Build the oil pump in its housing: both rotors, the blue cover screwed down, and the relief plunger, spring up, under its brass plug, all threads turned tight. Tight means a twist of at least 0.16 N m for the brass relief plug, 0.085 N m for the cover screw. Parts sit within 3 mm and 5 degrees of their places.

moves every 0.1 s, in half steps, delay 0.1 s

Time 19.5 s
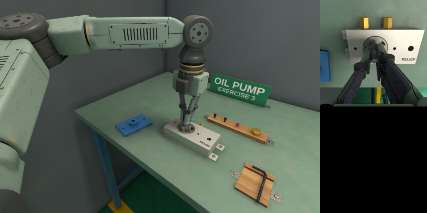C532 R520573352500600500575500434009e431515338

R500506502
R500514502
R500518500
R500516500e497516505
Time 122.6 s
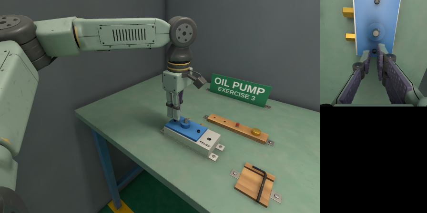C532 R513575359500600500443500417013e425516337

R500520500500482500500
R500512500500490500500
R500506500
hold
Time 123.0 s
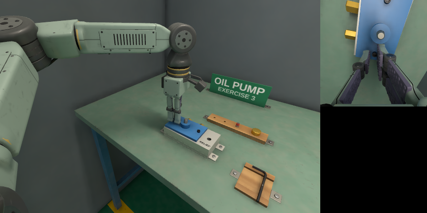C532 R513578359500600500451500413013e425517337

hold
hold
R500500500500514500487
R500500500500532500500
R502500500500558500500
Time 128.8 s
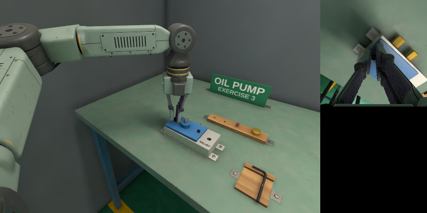C532 R512578360500600500600500490008e425521338

R504500499500568498500
R504500497500568500500
R504500497500570500500
R504500497500570500500
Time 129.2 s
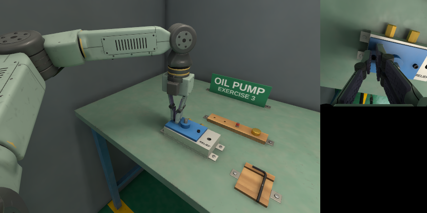C532 R513578360500600500582500442008e426524339

R502500498500568500500
R502500498500554500500e501518504
R502500498500536500500
R500500500500520500500
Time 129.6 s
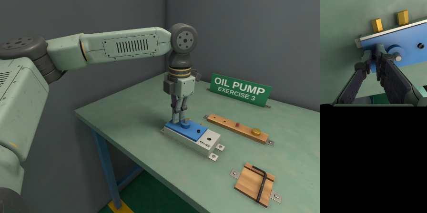C532 R514578359500600500549500413008e426527340

R500500500
hold
R500500500500502500500
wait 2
R500500500500500500510
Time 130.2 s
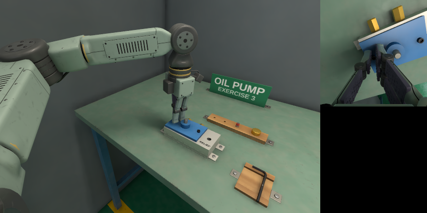C532 R514578359500600500544500410008e426527340

R500500500500500500508
hold
hold
hold
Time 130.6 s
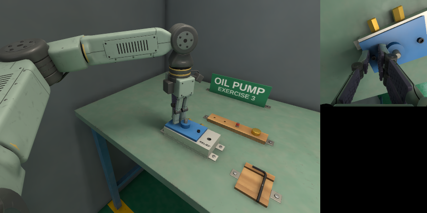C532 R514578359500600500544500410016e426527340

hold
R498500502500468500500
R498500502500436500500
R496500503500424500500
R496500503500424500500
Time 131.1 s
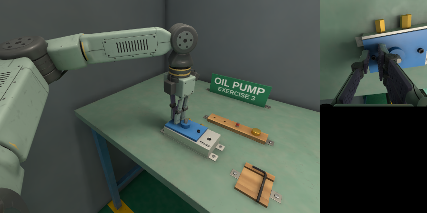C532 R513578360500600500574500433016e426525339

R496500503500424500500
R496500503500424500500
R496500501500434500500
R498500500500446500500
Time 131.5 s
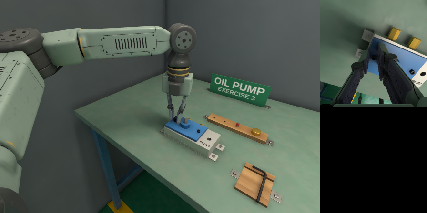C532 R513578360500600500598500481016e425521338

R500500500500470500500
hold
R500500500
R500500500500500500500
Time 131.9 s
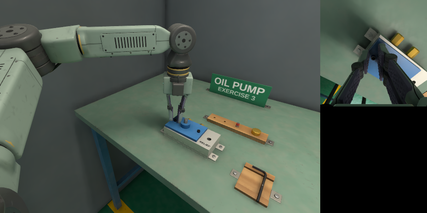C532 R512578360500600500600500495016e425520338

hold
R500500500500502500484
R500500500500512500500
R502500500500526500500
R502500500500542500500
R504500499500554500500e501520506
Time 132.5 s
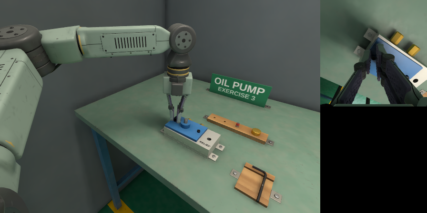C532 R513578360500600500598500481009e425521338

R502500500500548500500
R502500500500534498500
R500500500500518500500
R500500500500506500500
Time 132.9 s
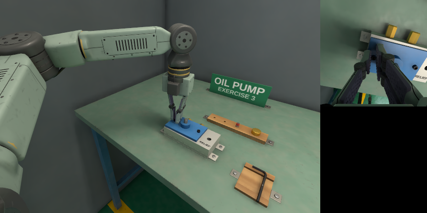C532 R513578360500600500588500452009e425524339

hold
hold
R500500500500500500510
R500500500500500500507
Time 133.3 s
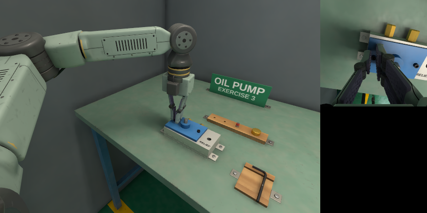C532 R513578360500600500587500451010e425524339

hold
hold
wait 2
R500472500
R504446499
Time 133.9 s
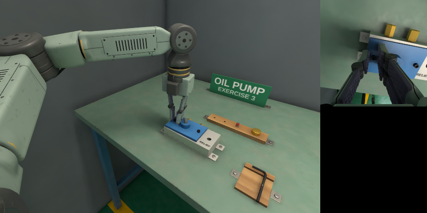C532 R513578360500600500587500451016e425523339

R528438498500494500500
R558446497500486500504
R585466497500482500500
R597488497500482500500
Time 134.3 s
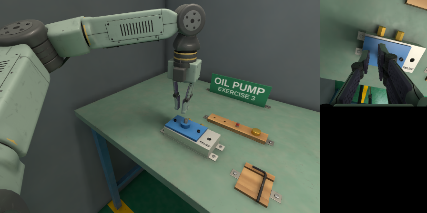C532 R522565360500600500591500458017e437516340

R601500496500482500500
R601502496500482500500
R603502496502482500500
R605506496502480498500
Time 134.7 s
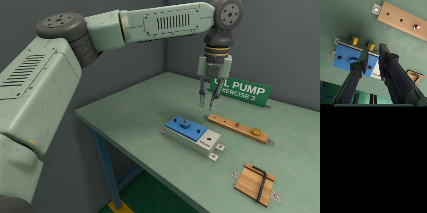C532 R543565359499600499595500470020e459515341

R601520496502480498500
R593534498502482498500
R569546499502486500500
R544554499500488500500
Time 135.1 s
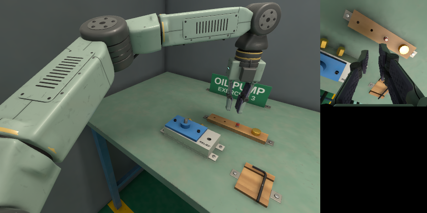C532 R564570358500600500599500483020e478519339

R522548501502490498500
R510534500502492498500
R502522500
R500512500
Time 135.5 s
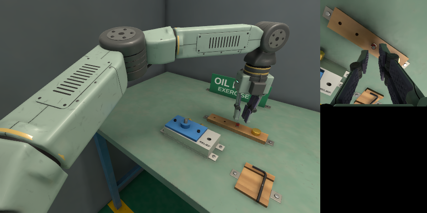C532 R568578358500600500600500490020e480523340

R498506500
hold
hold
hold
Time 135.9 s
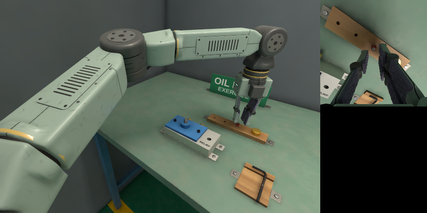C532 R568580358500600500600500490020e480523340

R500512500
R500522500
R500520500
R500510502500498500500
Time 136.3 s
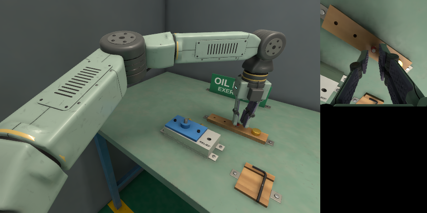C532 R568583358500600500600500490020e480524340

hold
hold
R500500500500500500480
hold
hold
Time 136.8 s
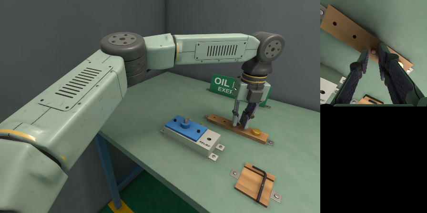C532 R568583358500600500600500491018e480525340

hold
hold
hold
hold
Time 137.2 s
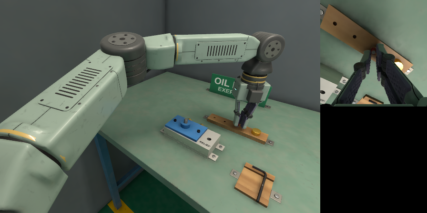C532 R568583358500600500600500491009e480525340

hold
hold
hold
R500472500500496500500
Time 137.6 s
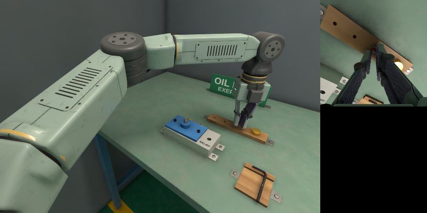C532 R568583358500600500600500491009e480525340

R497444496500490500500
R482422487500482500500
R461422474500478500500
R439442459500476500500e434464504
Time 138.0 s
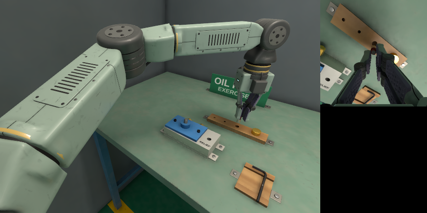C532 R566571356500600500600500501009e475516339

R423468445498476500500
R414486441498476500500
R412498439498476502500
R425504447496480503500e430510507
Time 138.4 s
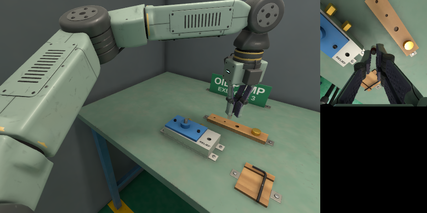C532 R549564345501600501598499518009e456510340

R439510457496482503500e445528511
R461518474498488500500
R477522485498492500500
R491518493498494500500
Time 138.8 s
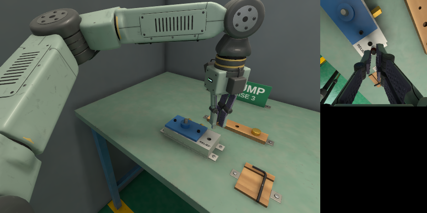C532 R538567337501600501596499529009e447514341

R497514496
hold
R500502500
hold
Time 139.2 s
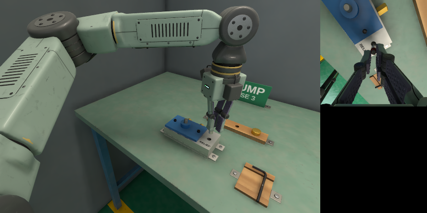C532 R537569336500600500595500531009e447515341

hold
R500518500
R500534500
R498536502
R500526500
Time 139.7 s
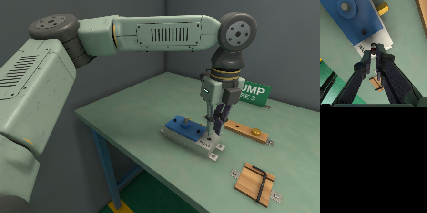C532 R537574336500600500595500532009e446517342

R500522500
R500522500
R500518500
R500512500
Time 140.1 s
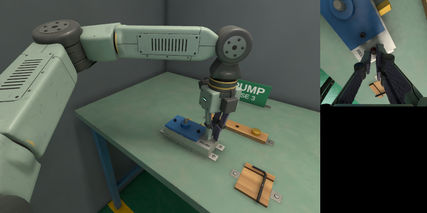C532 R537579337500600500595500531009e446519342

hold
hold
hold
R500500500500500502510
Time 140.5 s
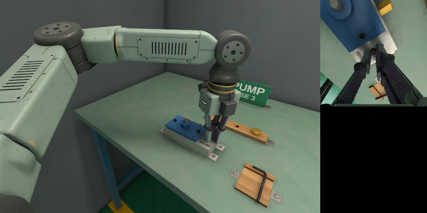C532 R537580337500600500595500531009e446520342

R500500500500500502507
hold
hold
hold
